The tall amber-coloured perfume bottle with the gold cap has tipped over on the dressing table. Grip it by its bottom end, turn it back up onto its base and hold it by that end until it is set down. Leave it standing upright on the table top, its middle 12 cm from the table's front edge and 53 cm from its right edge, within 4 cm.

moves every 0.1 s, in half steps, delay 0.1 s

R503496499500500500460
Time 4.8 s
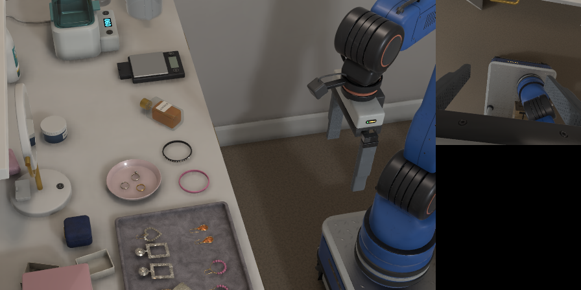C544 R569742491501600501478500598128

R498496504500502500460
R489498512500504500460
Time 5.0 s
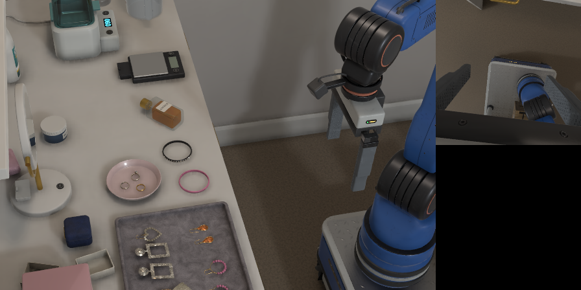C544 R568742491501600501479500598127

R473498526499508497460
R454498539498514495470
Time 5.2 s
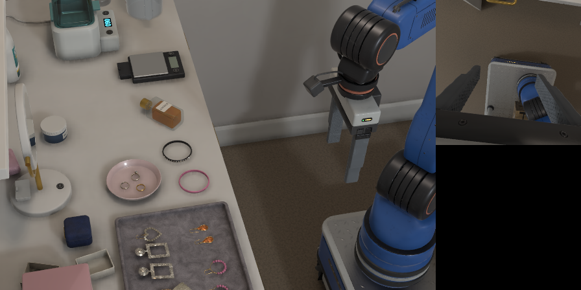C544 R566742494502600500482500598087

R440500554498518495500
R430502565501518494500
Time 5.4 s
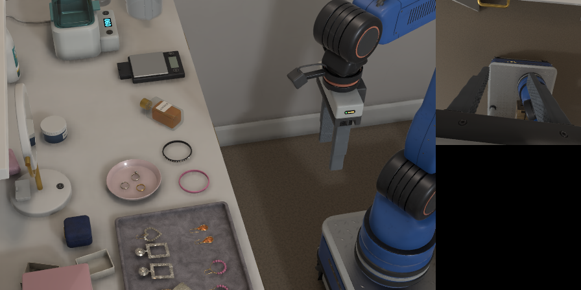C544 R559743500504600499488502599066

R423502570501518494500
R420506571501518494500
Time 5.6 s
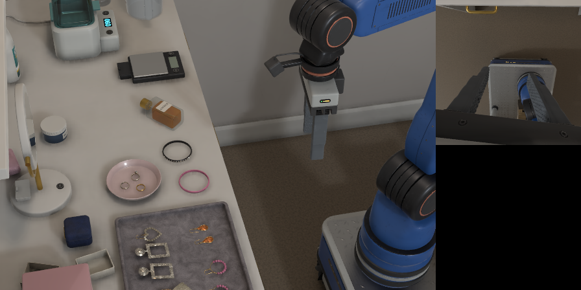C544 R551743507507600498495502600066

R423506570500518496500
R421508569500518496500
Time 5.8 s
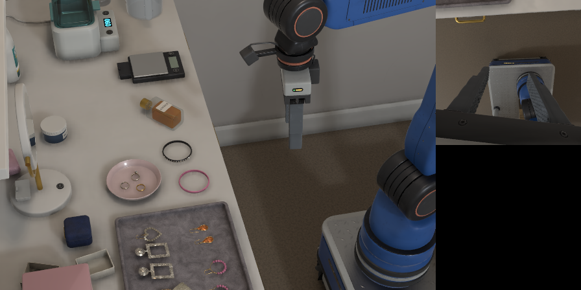C544 R542744515510599497502503600066

R423508570500518496500
R423510570501518494500
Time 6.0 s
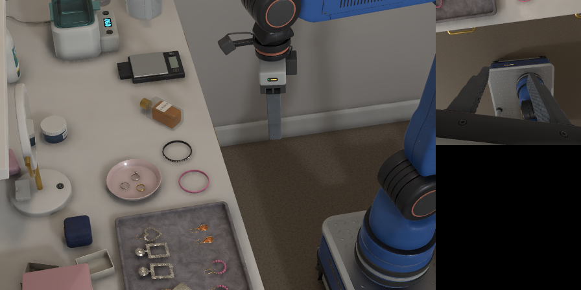C544 R533745522512599495509504600066

R423512570501518494500
R421514569501520494500
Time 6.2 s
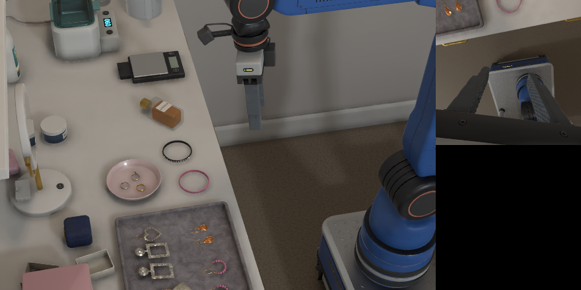C544 R525747530514599494516504599066

R422514567501520494500
R422516567500518496500
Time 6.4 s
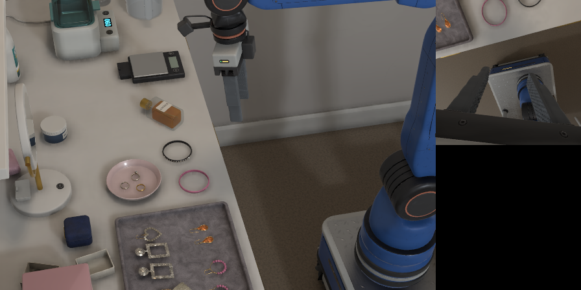C544 R514749539517598492525504597066

R423518568500518496500
R423520568501518494500
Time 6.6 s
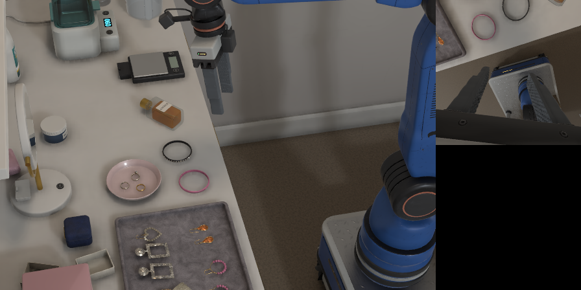C544 R508751545518598490530504595066

R424522566501518494500
R425524565501518494500
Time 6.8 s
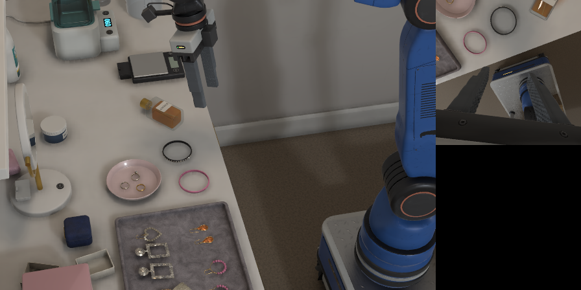C544 R497754554520597488538503592066

R425526565500518496500
R425532565500518496500
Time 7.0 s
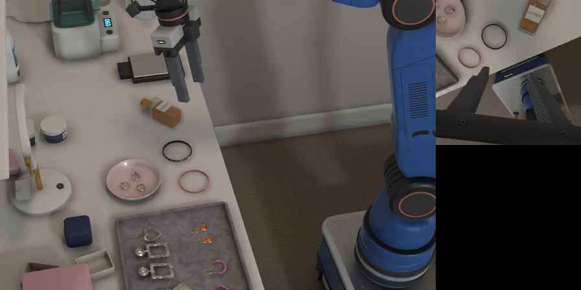C544 R490757559522597487543503590066

R430536560501518494500
R434542558499518493500
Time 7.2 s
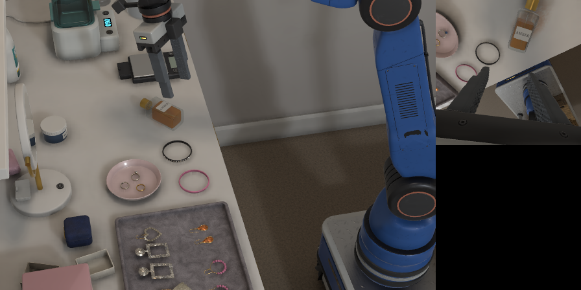C544 R482761566523596485549502587066

R445544548498516495500
R462546534500514496500
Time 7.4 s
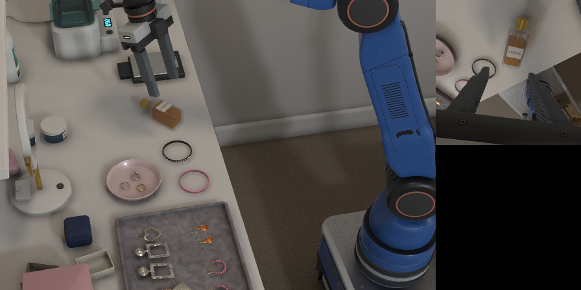C544 R476766572525595482555501584066

R480538517501510498500
R495526506
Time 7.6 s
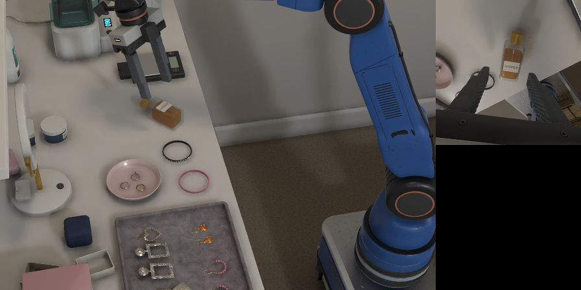C544 R473771574526595482558500581066

R502512501502502501500
hold
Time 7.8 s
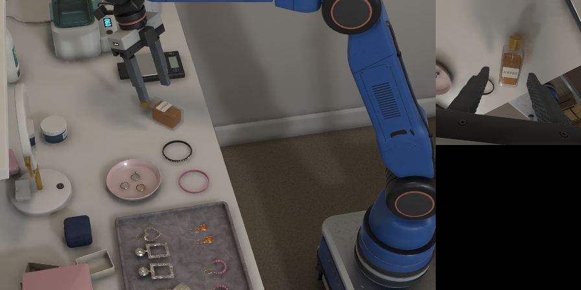C544 R473773575525595482559500581066

hold
hold
R501496498
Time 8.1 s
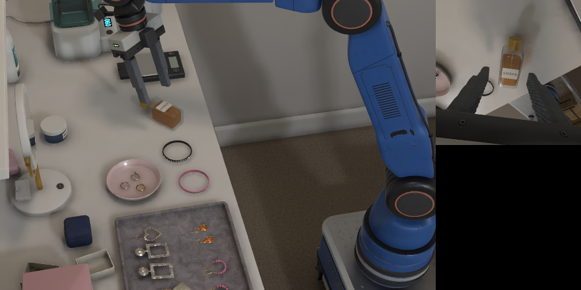C544 R473773575525595482559500581066

hold
R504494497
R504492497
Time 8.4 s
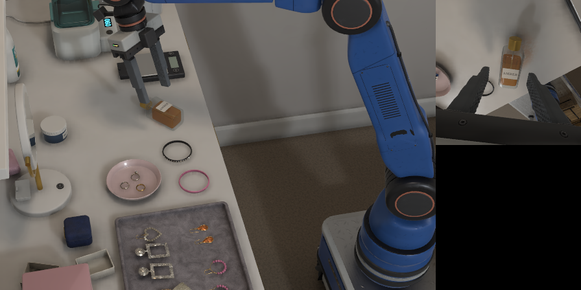C544 R473773575525595482559500581066

hold
hold
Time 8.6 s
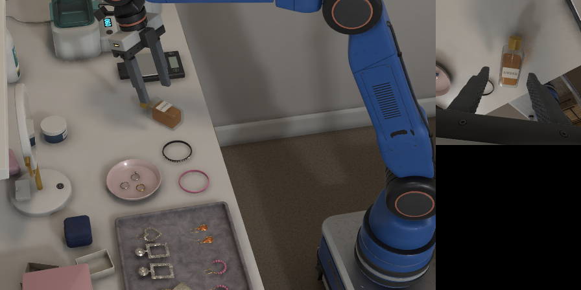C544 R473773574525595482559500581066

R509506496498500499500
R516518490497500496500
